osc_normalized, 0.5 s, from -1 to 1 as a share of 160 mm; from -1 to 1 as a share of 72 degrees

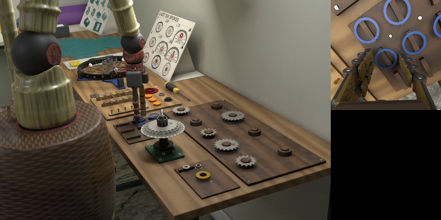R 370 317 838, 0 0 -100, -42 -91 1, 51. Camera -1 -1190 1487, 28 88 -38, 94 -32 -6

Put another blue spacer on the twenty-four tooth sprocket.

[-0.002, 0.000, -0.013, -0.001, 0.001, 0.000, 0.41]
